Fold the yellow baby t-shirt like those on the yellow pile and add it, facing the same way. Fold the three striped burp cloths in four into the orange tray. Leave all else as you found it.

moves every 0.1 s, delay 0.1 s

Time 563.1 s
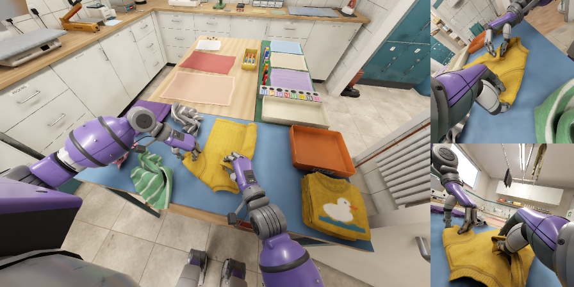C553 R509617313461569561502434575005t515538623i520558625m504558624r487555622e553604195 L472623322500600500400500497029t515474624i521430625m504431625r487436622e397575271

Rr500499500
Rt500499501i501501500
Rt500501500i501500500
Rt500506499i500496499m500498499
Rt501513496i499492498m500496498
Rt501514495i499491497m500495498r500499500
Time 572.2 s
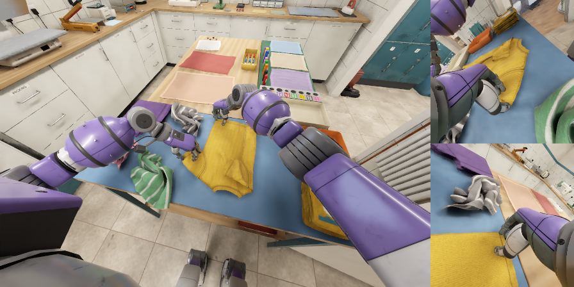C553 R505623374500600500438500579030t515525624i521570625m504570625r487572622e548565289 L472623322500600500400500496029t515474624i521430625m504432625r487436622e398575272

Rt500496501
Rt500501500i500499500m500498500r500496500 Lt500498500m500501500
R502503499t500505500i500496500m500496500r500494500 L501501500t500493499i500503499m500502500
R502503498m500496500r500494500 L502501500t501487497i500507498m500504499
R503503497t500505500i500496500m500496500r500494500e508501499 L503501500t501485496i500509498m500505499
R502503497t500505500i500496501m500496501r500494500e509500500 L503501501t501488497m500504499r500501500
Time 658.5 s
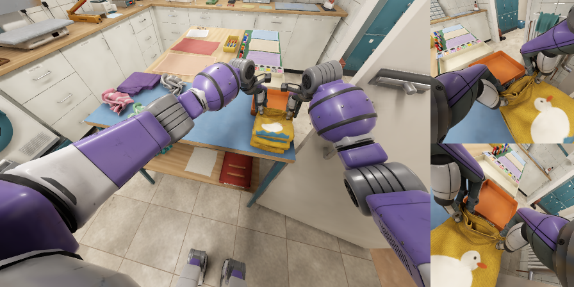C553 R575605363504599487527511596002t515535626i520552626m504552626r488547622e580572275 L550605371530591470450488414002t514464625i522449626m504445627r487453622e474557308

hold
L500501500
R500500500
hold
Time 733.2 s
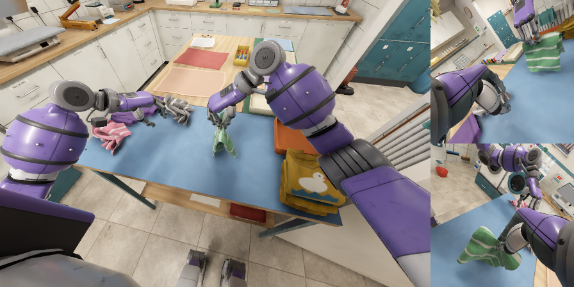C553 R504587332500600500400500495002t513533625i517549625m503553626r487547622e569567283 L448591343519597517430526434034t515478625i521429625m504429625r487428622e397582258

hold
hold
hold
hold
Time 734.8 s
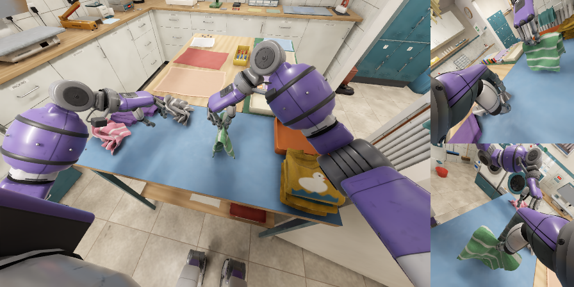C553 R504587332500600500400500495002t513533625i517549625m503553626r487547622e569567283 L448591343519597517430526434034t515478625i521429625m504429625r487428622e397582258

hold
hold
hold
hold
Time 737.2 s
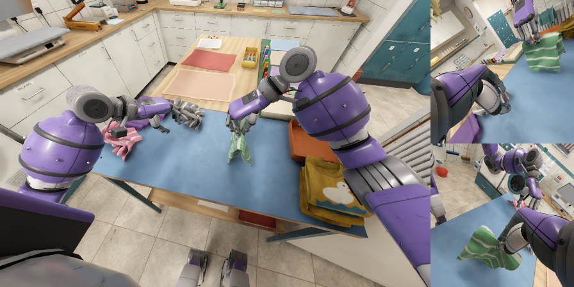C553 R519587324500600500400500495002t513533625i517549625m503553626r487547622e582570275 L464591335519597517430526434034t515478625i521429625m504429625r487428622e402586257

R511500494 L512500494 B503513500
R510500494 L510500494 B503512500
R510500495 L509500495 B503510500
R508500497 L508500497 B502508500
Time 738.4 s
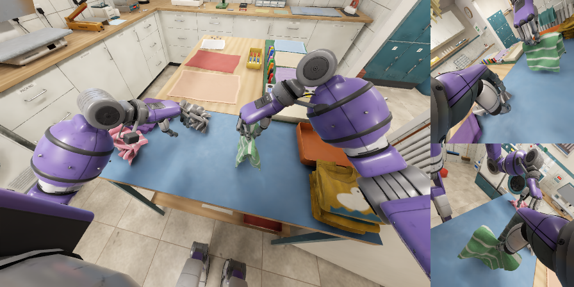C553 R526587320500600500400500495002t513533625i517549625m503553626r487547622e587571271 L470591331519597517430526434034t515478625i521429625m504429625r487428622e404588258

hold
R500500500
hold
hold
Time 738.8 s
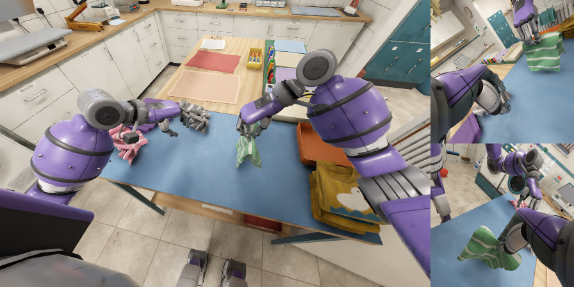C553 R526587320500600500400500495002t513533625i517549625m503553626r487547622e587571271 L470591332519597517430526434034t515478625i521429625m504429625r487428622e404588258

hold
hold
hold
hold
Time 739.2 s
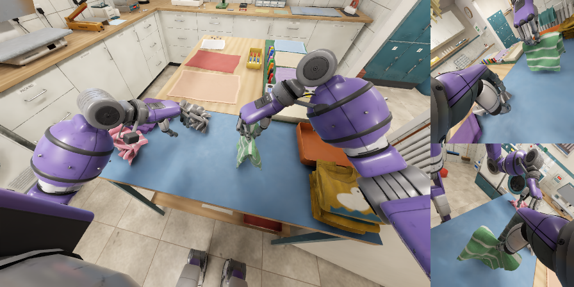C553 R526587320500600500400500495002t513533625i517549625m503553626r487547622e587571271 L470591332519597517430526434034t515478625i521429625m504429625r487428622e404588258

hold
hold
hold
hold
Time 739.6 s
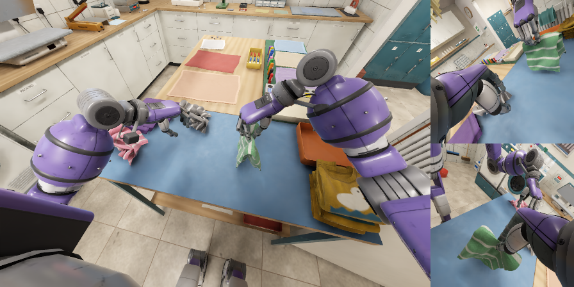C553 R526587320500600500400500495002t513533625i517549625m503553626r487547622e587571271 L470591332519597517430526434034t515478625i521429625m504429625r487428622e404588258

hold
hold
hold
R503496501500507500500
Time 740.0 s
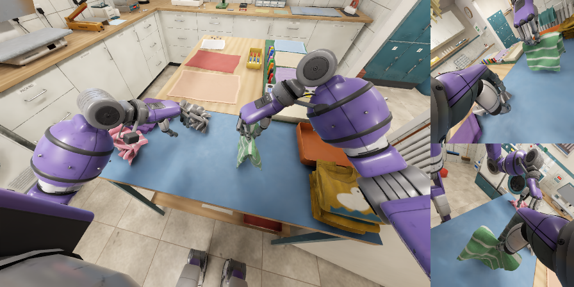C553 R526587320500600500400500495002t513533625i517549625m503553626r487547622e587571271 L470591332519597517430526434034t515478625i521429625m504429625r487428622e404588258

R507492502500515500500
R510490502500518500500
R511491502499518500500
R512491503499518500500
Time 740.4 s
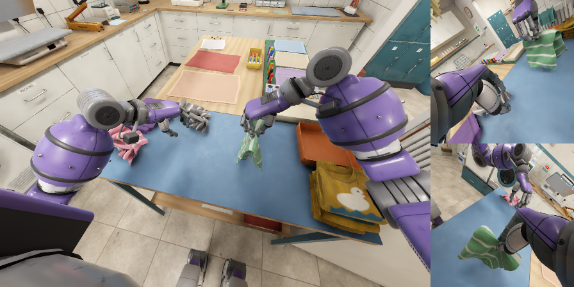C553 R529584321500600500401500515002t513533625i517548625m503553626r487547622e589571269 L470591332519597517430526434034t515478625i521429625m504429625r487428622e404588258

R514491504499518499500
R515492504500517499500
R517492504500517500500t505525491i502486494m501495497
R518493504500518500500
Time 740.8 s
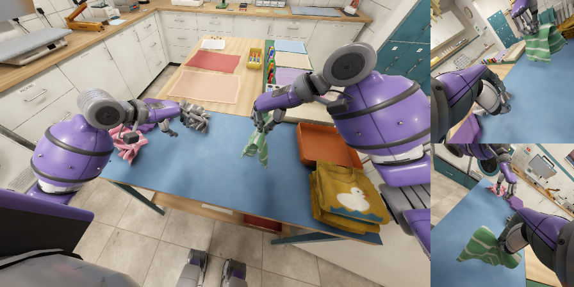C553 R536580323501600499410501543000t513534625i518549625m504550625r487547622e595570265 L470591332519597517430526434034t515478625i521429625m504429625r487428622e404588258

R519494505499518500500
R521494505499518499500
R521495504500517499500t503525491m500494497
R521496504500517499500
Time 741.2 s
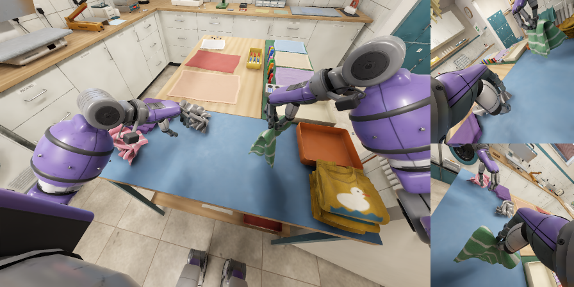C553 R543578325501600497422502563000t514535625i523548625m504551625r487547622e598569262 L470591331519597517430526434034t515478625i521429625m504429625r487428622e404588258

R522497504500518500500
R523497504500518500500
R524497504500518499500m501493497
R524497504499518499500t503525490
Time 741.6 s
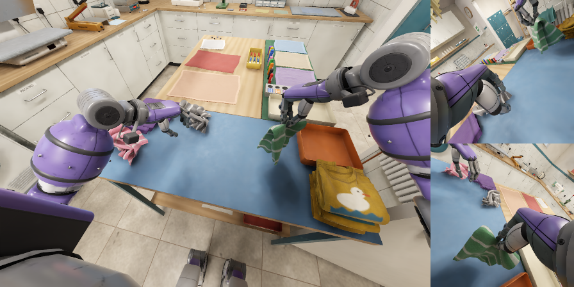C553 R554576327501600497444503583000t514535625i523549625m503551625r487547622e603567257 L470591332519597517430526434034t515478625i521429625m504429625r487428622e404588258

R524498504499518500500
R525499503500518500500
R525499503500517499500
R525499502499517499500
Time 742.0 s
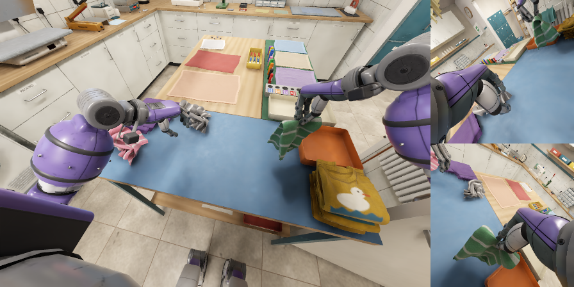C553 R563576328500600497465503594000t514535625i523549625m503550625r487547622e605566254 L470591331519597517430526434034t515478625i521429625m504429625r487428622e404588258

R524499502499518499500
R525500502500518499500
R525500501500518500500
R524500500499518500500
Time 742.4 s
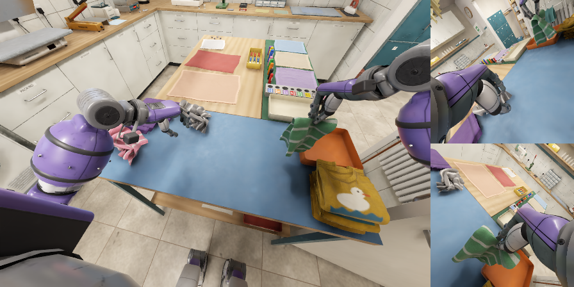C553 R575576329499600496493504600000t514535625i523549625m503550625r487547622e608565251 L470591332519597517430526434034t515478625i521429625m504429625r487428622e404588258

R525500501499518499500
R524500501500518499500
R523500500500517499500
R522501499500513499500
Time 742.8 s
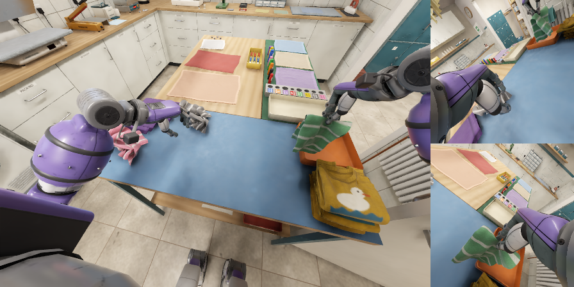C553 R584576329499600495516505599000t514535625i523549625m503551625r487547622e609564249 L470591331519597517430526434034t515478625i521429625m504429625r487428622e404588258

R523501498500509500500
R522501498
R519500498500501500500
R512500499
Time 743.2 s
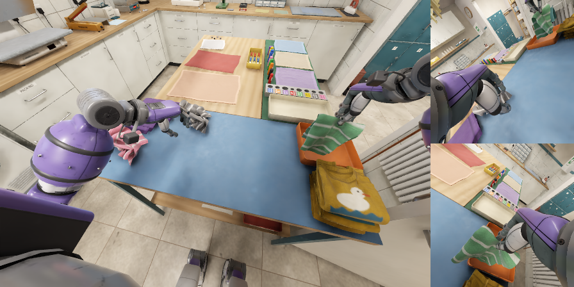C553 R593576329498600495527505596000t514535625i523548625m503551625r487547622e611563246 L470591332519597517430526434034t515478625i521429625m504429625r487428622e404588258

hold
hold
hold
R500500500
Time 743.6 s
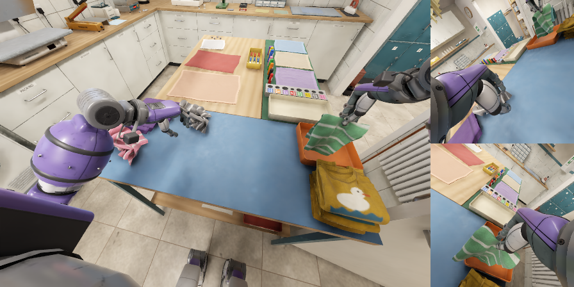C553 R595576328498600495527505596000t514535625i523548625m503551625r487547622e612562245 L470591331519597517430526434034t515478625i521429625m504429625r487428622e404588258

hold
hold
hold
hold
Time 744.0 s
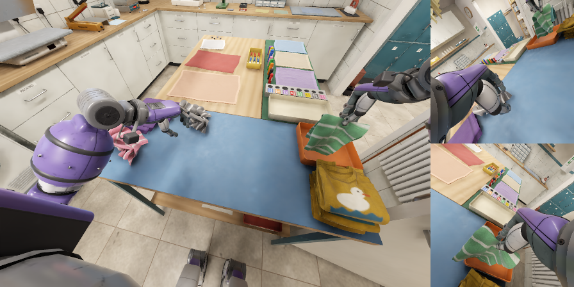C553 R595576328498600495527505596000t514535625i523548625m503551625r487547622e612562245 L470591332519597517430526434034t515478625i521429625m504429625r487428622e404588258

hold
hold
hold
hold
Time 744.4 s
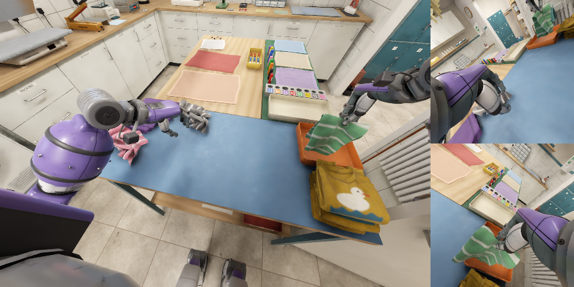C553 R595576328498600495527505596000t514535625i523548625m503551625r487547622e612562245 L470591332519597517430526434034t515478625i521429625m504429625r487428622e404588258

hold
R504500500499500500500
R508500499498500500500
R510500498497500501500
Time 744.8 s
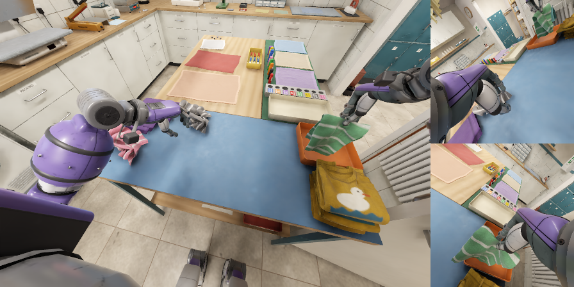C553 R597576328498600494527506596000t514535625i523548625m503551625r487547622e612562245 L470591332519597517430526434034t515478625i521429625m504429625r487428622e404588258

R511500497
R513500497498500501500
R514501497498500500500
R514503497498500500500
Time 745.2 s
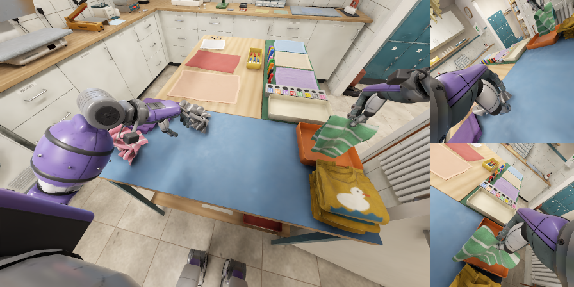C553 R601576327497600491527510596000t514535625i523548625m503551625r487547622e613561244 L470591332519597517430526434034t515478625i521429625m504429625r487428622e404588258

R514505497497500501500
R512508497
R510510497498500500500
R506513497498500500500
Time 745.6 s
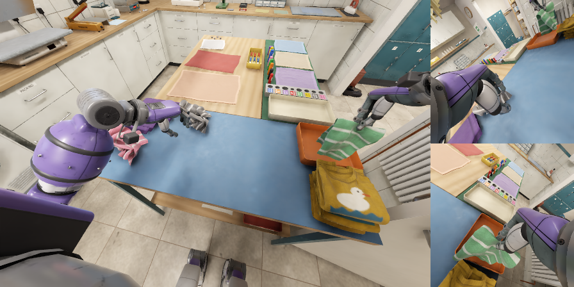C553 R607579325496599487527513595000t514535625i523548625m503551625r487547622e614560242 L470591331519597517430526434034t515478625i521429625m504429625r487428622e404588258

R504514498497500500500
R502515499497501501500
R501515499
R500514499498500501500
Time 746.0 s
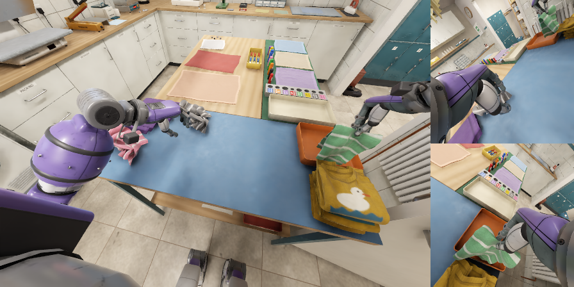C553 R608585325495599484527517595000t514535625i523548625m503551625r487547622e614561241 L470591331519597517430526434034t515478625i521429625m504429625r487428622e404588258

R501512500
R500511501498500500500
R500509500497500500500
R500505500
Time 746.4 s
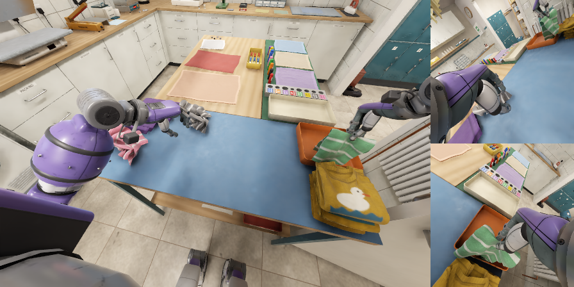C553 R608590324495598480527520594000t514535625i523548625m503551625r487547622e613563241 L470591331519597517430526434034t515478625i521429625m504429625r487428622e404588258

hold
hold
hold
hold
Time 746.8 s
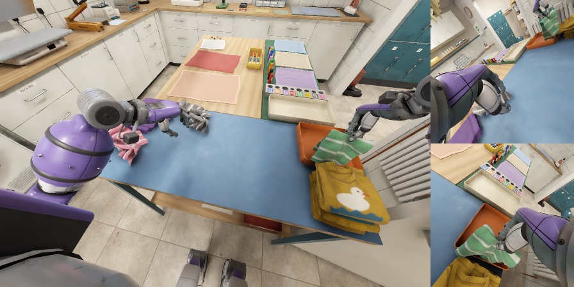C553 R608591325495598480527521594000t514535625i523548625m503551625r487547622e613563241 L470591332519597517430526434034t515478625i521429625m504429625r487428622e404588258

R501501505498497501500
R502503510496493501500
R502503513496492501500
R502503514496492501500
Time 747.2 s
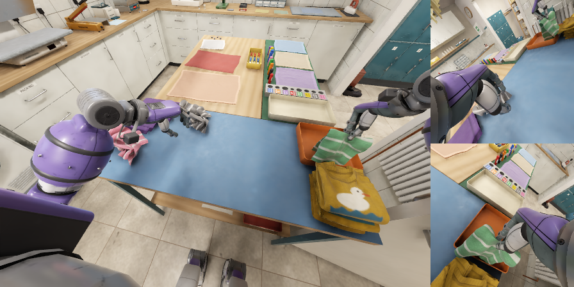C553 R609591327495597476521525595000t514535625i523548625m503551625r487547622e612563244 L470591332519597517430526434034t515478625i521429625m504429625r487428622e404588258

R502503513496492501500
R502504513495493501500
R502507512496495500500
R502510511498497500500
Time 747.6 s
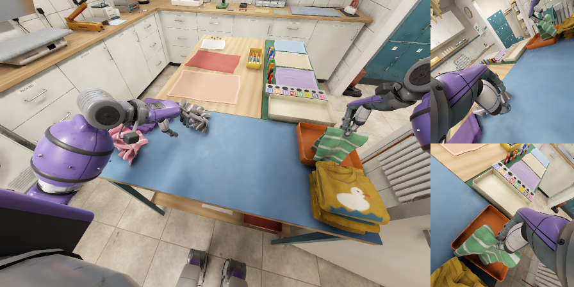C553 R610593333497595468510532594000t514535625i523548625m503550625r487547622e608561255 L470591331519597517430526434034t515478625i521429625m504429625r487428622e404588258

R503512509498497500500
R502513508
R502514508498498500500
R502515507498498500500
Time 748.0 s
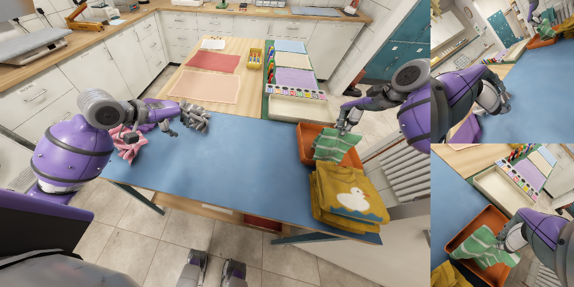C553 R611598336497594466507534594000t514535625i523548625m503550625r487547622e606561258 L470591332519597517430526434034t515478625i521429625m504429625r487428622e404588258

R502514507498498500500
R502514506498498500500
R502515506
R501514505499499499500
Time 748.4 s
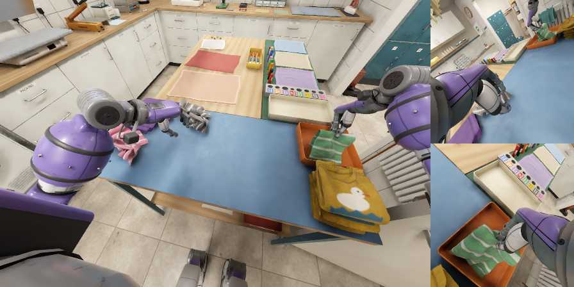C553 R612605339498593463504537593000t514535625i523548625m503550625r487547622e602562263 L470591332519597517430526434034t515478625i521429625m504429625r487428622e404588258

R501509503
hold
hold
hold
hold
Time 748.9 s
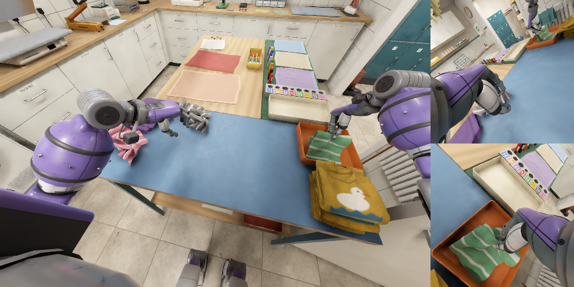C553 R612607340499593462503538593000t514535625i523548625m503550625r487547622e601562264 L470591332519597517430526434034t515478625i521429625m504429625r487428622e404588258

R500496500501500500500
R500491499
R499488498
R500486499501500500500
R500485499
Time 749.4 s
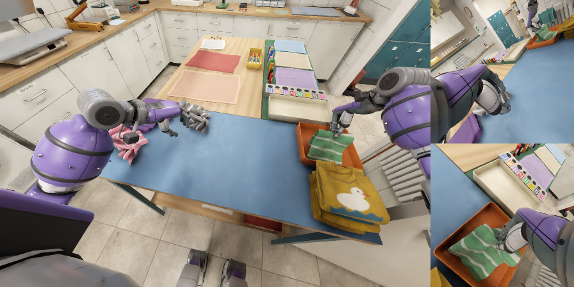C553 R612604340499593463503537593000t514535625i523548625m503550625r487547622e602561263 L470591332519597517430526434034t515478625i521429625m504429625r487428622e404588258

R500485499
R499484498501500501500
R498484498
R499483498
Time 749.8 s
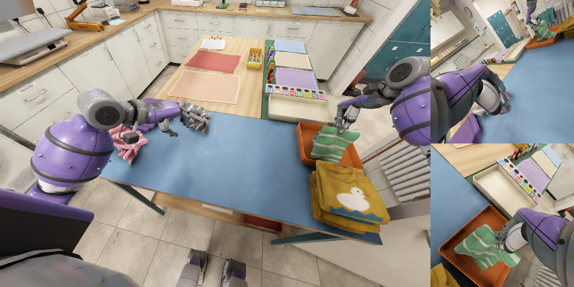C553 R612597339499594465503535594000t514535625i523548625m503550625r487547622e604559262 L470591331519597517430526434034t515478625i521429625m504429625r487428622e404588258

R499482498500501500500
R499480498501507500500
R498480498501514500500
R497481498501517500500
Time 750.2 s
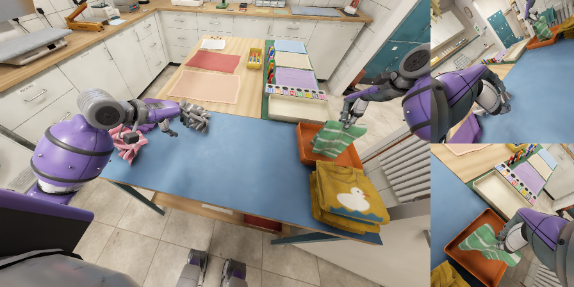C553 R611590338497594466507534594000t514535625i523548625m503550625r487547622e605557262 L470591331519597517430526434034t515478625i521429625m504429625r487428622e404588258

R495481499500518500500
R493481499500517500500
R491482499501517499500
R487485500501518499500
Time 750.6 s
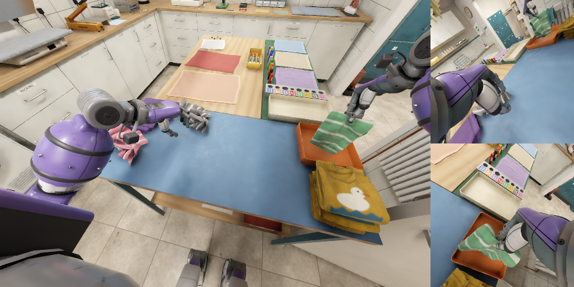C553 R609581338488594469533533588000t514535625i523548625m503550625r487547622e605556262 L470591331519597517430526434034t515478625i521429625m504429625r487428622e404588258

R484487501500518500500
R482491502500517500500e496498506
R481494502500518500500e498497505
R481497502500518499500e498496505
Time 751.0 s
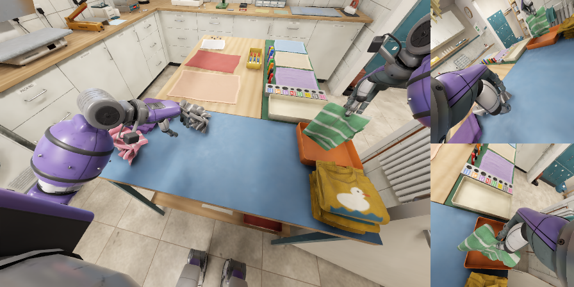C553 R602576338482595473553532578000t514535625i523548625m503550625r487547622e604556265 L470591331519597517430526434034t515478625i521429625m504429625r487428622e404588258

R481499503501517499500e497495505
R480500503501517500500e496495506
R480500503500517500500e496495507
R481501503500518500500e495494509
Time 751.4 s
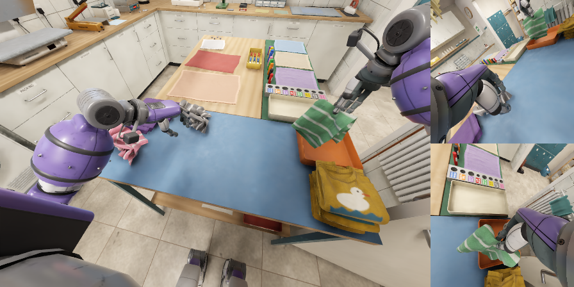C553 R593576340476595481574531560000t514536625i523548625m503551625r487547622e602553268 L470591332519597518429526434034t515478625i521429625m504429625r487428622e404588258

R483501503500518499500e495494509
R483501503500517499500e494494509
R483502503500518499500e495491509
R484501503501518500500e497485508
